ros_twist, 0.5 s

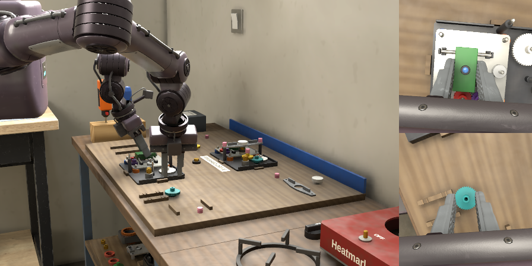R 434 -138 84, 3 34 -94, 100 -9 0, 24. L 397 121 67, 42 7 -91, 17 -99 0, 27. Base. Camera 222 -1383 487, 21 95 -24, 98 -22 -1

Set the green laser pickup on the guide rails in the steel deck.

right_twist: {linear: {x: 0.000, y: 0.000, z: 0.000}, angular: {x: 0.00, y: 0.00, z: 0.00}}
right_gripper: {position: 0.024}
left_twist: {linear: {x: 0.000, y: 0.002, z: -0.015}, angular: {x: 0.00, y: 0.00, z: 0.00}}
left_gripper: {position: 0.000}
cmd_vel: {linear: {x: 0.000, y: 0.000}, angular: {z: 0.000}}
